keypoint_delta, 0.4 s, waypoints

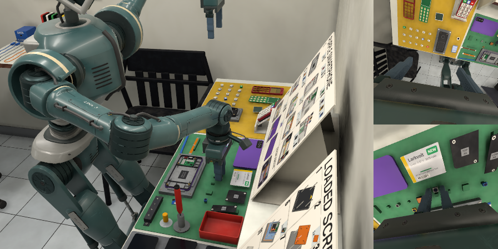R 50 740 946, 1 100 0, -35 0 -94, 22. L 70 439 1368, 0 100 0, -29 0 -96, 110. Base. Camera 759, -3 51 86, 100 7 0

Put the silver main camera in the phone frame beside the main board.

R500503500500500500500500500 B500500500
